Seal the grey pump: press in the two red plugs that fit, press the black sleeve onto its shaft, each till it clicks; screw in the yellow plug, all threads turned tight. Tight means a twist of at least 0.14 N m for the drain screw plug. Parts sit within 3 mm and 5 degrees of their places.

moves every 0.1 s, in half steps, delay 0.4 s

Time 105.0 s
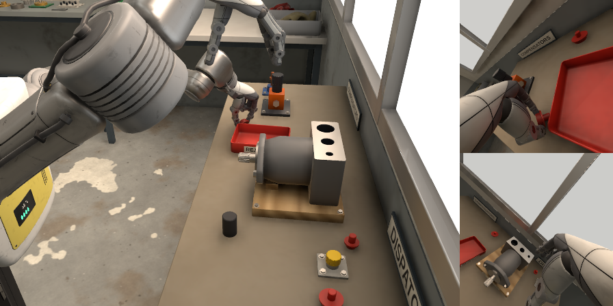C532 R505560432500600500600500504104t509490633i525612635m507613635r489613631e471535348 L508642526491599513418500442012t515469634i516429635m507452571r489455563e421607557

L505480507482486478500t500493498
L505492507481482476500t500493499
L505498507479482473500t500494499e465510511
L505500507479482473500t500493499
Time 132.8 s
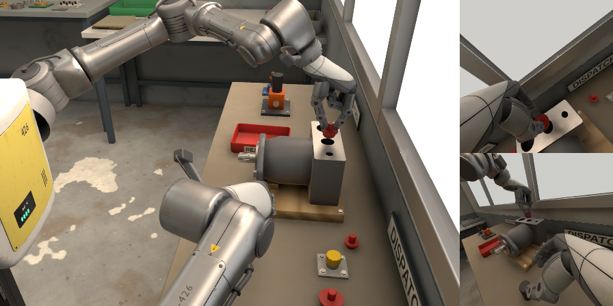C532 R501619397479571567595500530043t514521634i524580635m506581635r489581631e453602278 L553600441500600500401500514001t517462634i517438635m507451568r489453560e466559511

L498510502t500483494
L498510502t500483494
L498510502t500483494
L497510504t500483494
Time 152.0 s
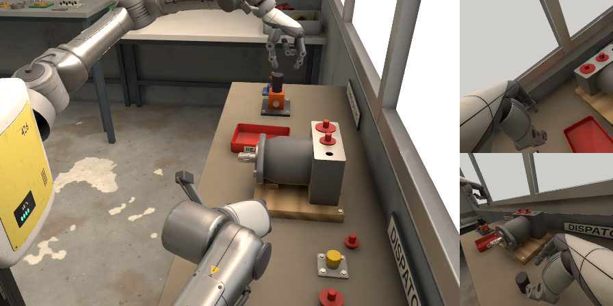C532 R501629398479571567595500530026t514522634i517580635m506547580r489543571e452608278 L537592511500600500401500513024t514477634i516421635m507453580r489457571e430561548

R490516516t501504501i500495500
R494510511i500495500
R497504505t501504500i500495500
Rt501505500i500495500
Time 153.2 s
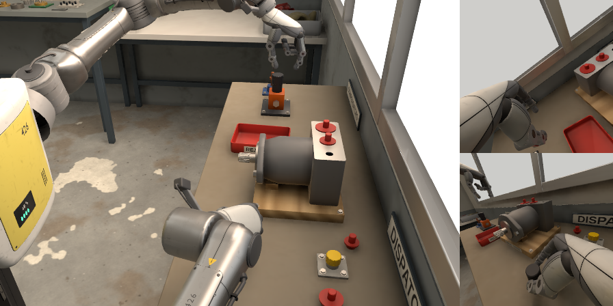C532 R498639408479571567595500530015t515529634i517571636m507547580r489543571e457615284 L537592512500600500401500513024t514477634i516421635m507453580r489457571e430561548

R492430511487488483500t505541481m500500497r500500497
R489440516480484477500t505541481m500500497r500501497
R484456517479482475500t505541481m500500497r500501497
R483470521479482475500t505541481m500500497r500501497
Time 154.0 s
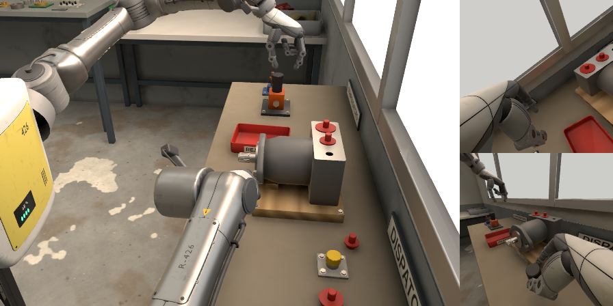C532 R496625410484581556591491540012t515530634i516570635m507548572r489544563e463603288 L537592512500600500401500513024t514477634i516421635m507453580r489457571e430561548

R479496534479482475500t505541481
R482496535479482475500t505541481
R488496536479482473500t505541481
R490496537477482473500t504541481
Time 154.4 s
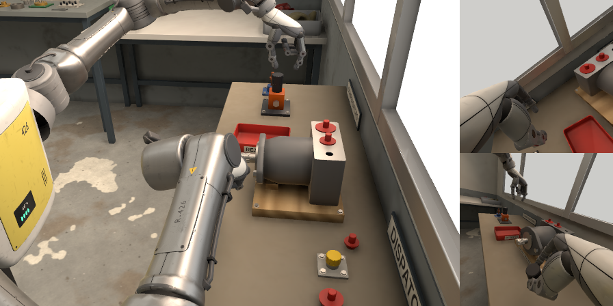C532 R493622416494591541582481554012t515530634i516570635m507548568r489545561e469596295 L537592512500600500401500513024t514477634i516421635m507453580r489457571e430561548

R492496539477482473500t504541481
R492496539479482475500t504541481
R492496537479482475500t504541481
R493496535479482473500t504541481
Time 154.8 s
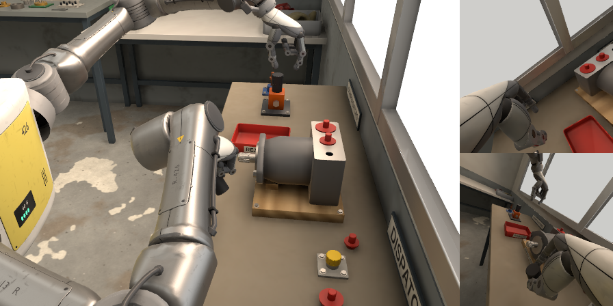C532 R490622423507596526570477567012t515530634i516570635m507549568r489547560e476590306 L537592512500600500401500513024t514477634i516421635m507453580r489457571e430561548

R490498537479480473500t504541481
R490498537479482473500t504541481
R492498537479482473500t504541481
R492498537479482473500t504541481
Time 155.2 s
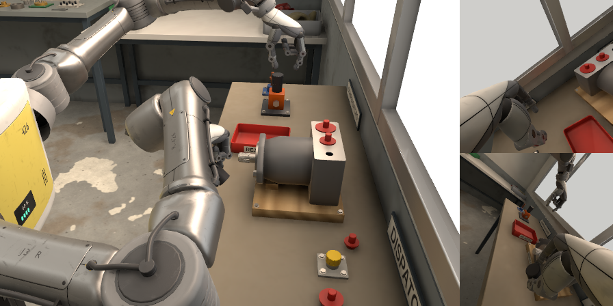C532 R490621430522597512556477580012t515530634i516570635m507549568r489547560e481583318 L537592512500600500401500513024t514477634i516421635m507453580r489457571e430561548

R492500537479482475500t504541481
R491498535479482475500t504541481
R493500533479482475500t504541481
R493500531482484478500t504541481
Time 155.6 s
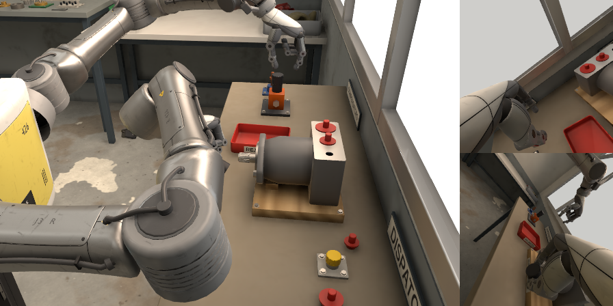C532 R489621438540592502540481589012t515530634i516570635m507549568r489547560e484576331 L537592512500600500401500513024t514477634i516421635m507453580r489457571e430561548

R494500527484486478500t504541481
R494502521485488483500t504541481
R496502520489490485500t504541481
R499508514492492488500t504541481
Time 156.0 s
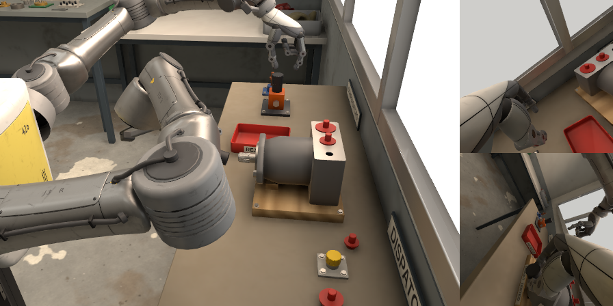C532 R489621446556583494526490596012t515530634i516570635m507549568r489547560e485569344 L537592512500600500401500513024t514477634i516421635m507453580r489457571e430561548

R502510509494494491500t504541481
R504512503497496495500t504541481
R504512499t504541481
Rt504541481
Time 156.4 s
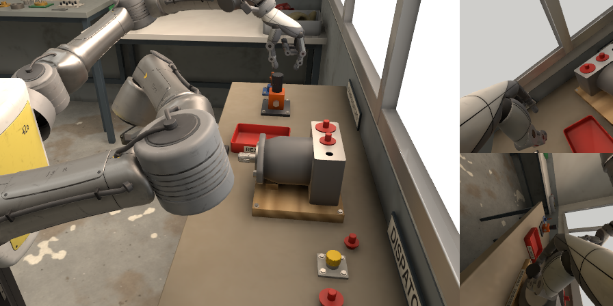C532 R489621451567574491516498599012t515530634i516570635m507549568r489547560e484565352 L537592512500600500401500513024t514477634i516421635m507453580r489457571e431561548

Rt503541481
Rt503541481
Rt503541481
R498500498t503541481
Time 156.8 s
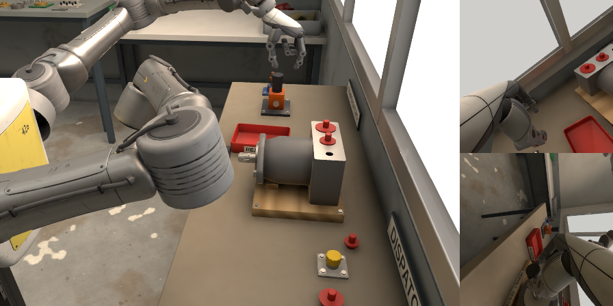C532 R490624452570571491513500599012t515530634i516570635m507549568r489547560e484566355 L537592512500600500401500513024t514477634i516421635m507453580r489457571e431561548

R503506496t503541481
R507512497t503541481
R511510496t503541481
R511504496t503541481
R513500495t503541481
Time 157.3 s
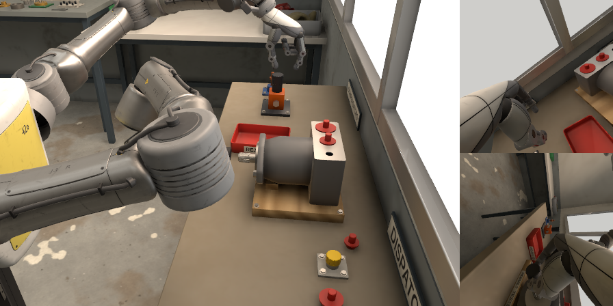C532 R490625452570571491513500599012t515530634i516570635m507549568r489547560e484566354 L537592512500600499401500513024t514477634i516421635m507453580r489457571e430561548

R513498495t503541481e497488495
R513498497t503541481e495478497
R513498497t503541481e494480499
Rt503541481
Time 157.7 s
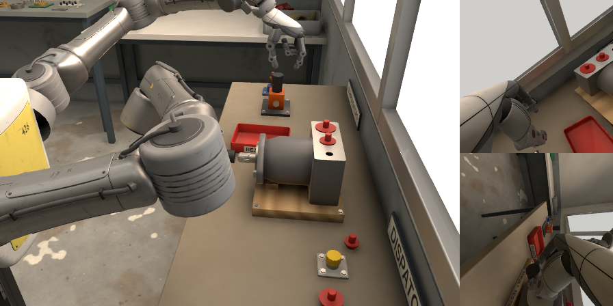C532 R493626452570571491513500599012t515530634i516570635m507549568r489547560e485568353 L537592512500600499401500513024t514477634i516421635m507453580r489457571e431561548

Rt503541481
Rt503541481 L498498498
Rt503541481
R500496498t503541481
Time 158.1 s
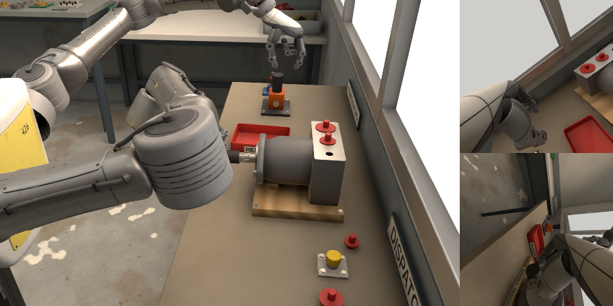C532 R496627452570571491513500599012t515530634i516570635m507549568r489547560e484564353 L536592512500600499401500513024t514477634i516421635m507453580r489457571e430561548

R511496496t503541481
R521498496t503541481
R528500494t502541481
R530500494t502541481e497490493
R526498495t502541481e495480497
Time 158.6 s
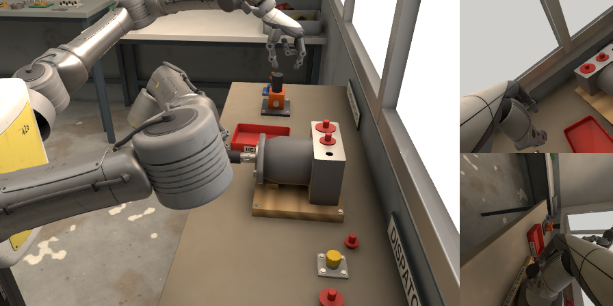C532 R496627451570571491513500599012t515530634i516570635m507549568r489547560e484564352 L537592512500600499401500513024t514477634i516421635m507453580r489457571e430561548

R523496497t502541481e494480499
R519498496t502541481
R517498495t502541481
R515498495t502541481
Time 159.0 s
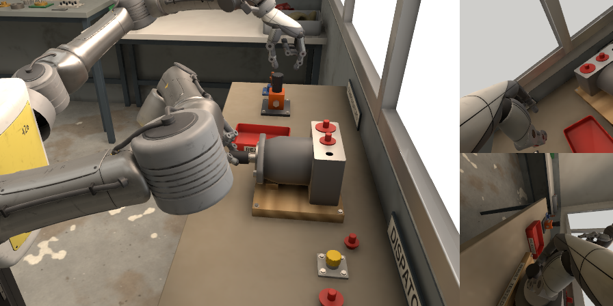C532 R501627451570571491513500599012t515530634i516569635m507549568r489547560e483563350 L537592512500600500401500513024t514477634i516421635m507453580r489457571e430561548

R519500496t502541481
R519500496t502541481
Rt505541481
R509500498t505541481
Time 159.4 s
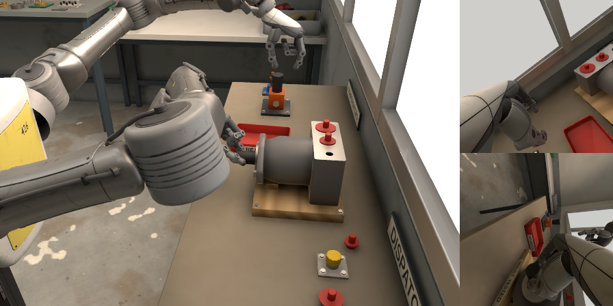C532 R505626450570571491513500599012t515530634i516569635m507549568r489547560e483561350 L536592512500600500401500513024t514477634i516421635m507453580r489457571e430561548

R502500498t505541481
R502500498t505541481
Rt505541481
Rt505541481
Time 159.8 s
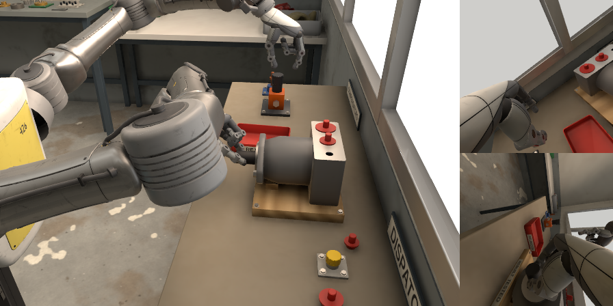C532 R505626450570571491513500599012t515530634i517569635m507549568r489547560e483561349 L536592512500600499401501513024t514477634i516421635m507453580r489457571e431561548

Rt505541481
Rt503532488i505469487
R502498498t501511497i502489497
R500498498t500499500i499500500
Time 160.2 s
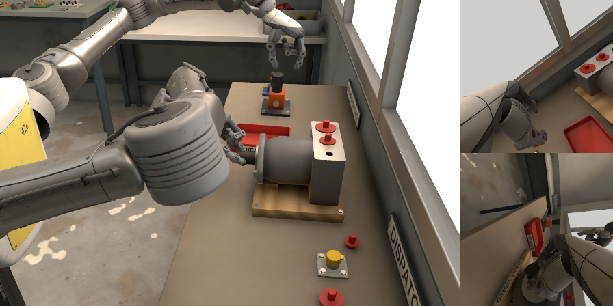C532 R505626450570571491513500599013t515530634i517569635m507549568r489547560e483561350 L537592512500600500401500513024t514477634i516421635m507453580r489457571e431561548

R498500500i499501500
Ri499501500
R496498497t500501500
R494498499t500499500i500503500
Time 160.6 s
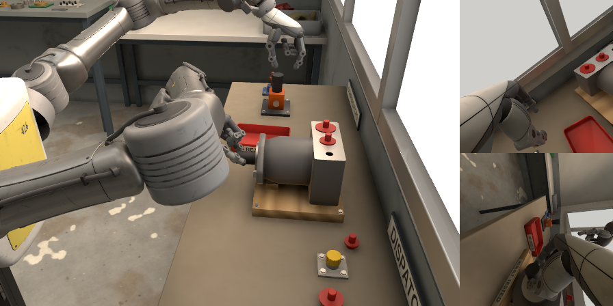C532 R505626450570571491513500599013t515530634i519570635m507549568r489547560e483560350 L537592512500600500401500513024t514477634i516421635m507453580r489457571e431561548

R484498501t499494500i500507500m500499504r500499503
R471498502t498490500i499511500m500499506r500497506
R458498504t498490500i499511500m500500506r500497507
R454498507t499495500i500506500m500500507r500498507
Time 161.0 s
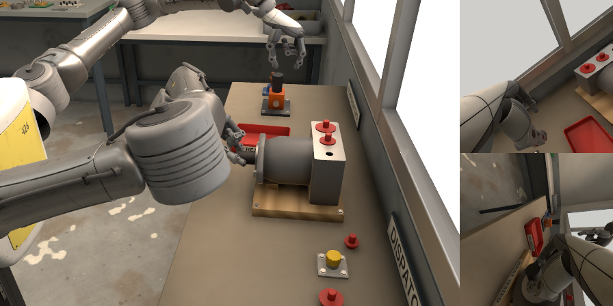C532 R505626450570571491513500599017t515527634i517572635m507549568r489547560e483560350 L537592512500600500401500513024t514477634i516421635m507453580r489457571e431561548

R463498519m500500506
R477498532m500499504r500500503
R497498536
R508500532m500500501
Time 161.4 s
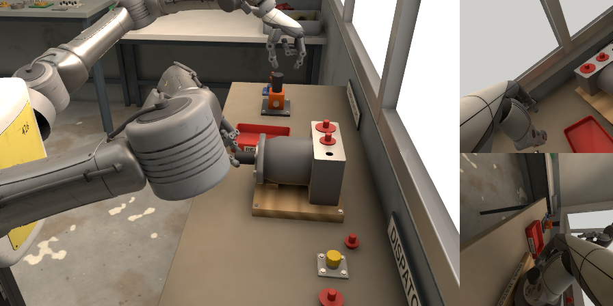C532 R500627451570571491513500599031t513518634i516583635m507548574r489544566e482560352 L537592512500600499401500513024t514477634i516421635m507453580r489457571e430561548

R517498518
R520498502
R518498493
R515498495
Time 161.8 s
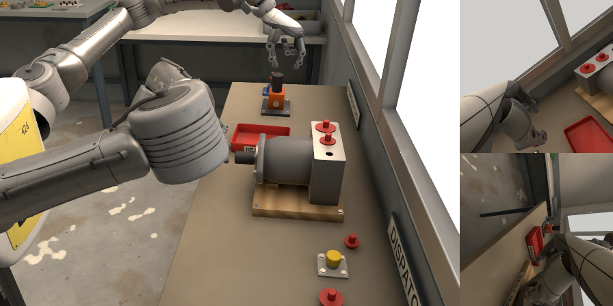C532 R495626457570571491513500599033t513517634i516585635m507547580r489543571e482559359 L537592512500600500401500513024t514477634i516421635m507453580r489457571e431561548

R519498496
R526500495
R530500492
R534500493
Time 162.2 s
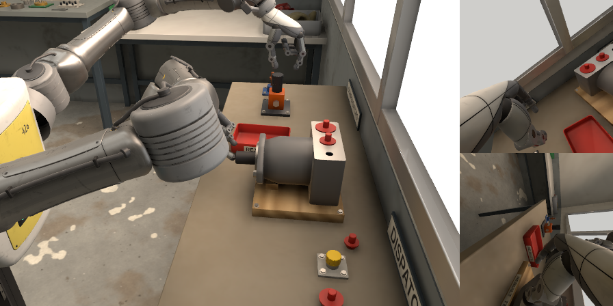C532 R499627459570571491513500599032t513517634i516585635m507547580r489543571e482560360 L537592512500600500401500513024t514477634i516421635m507453580r489457571e431561548

R536500493
R536500493
hold
R533500490t500501501
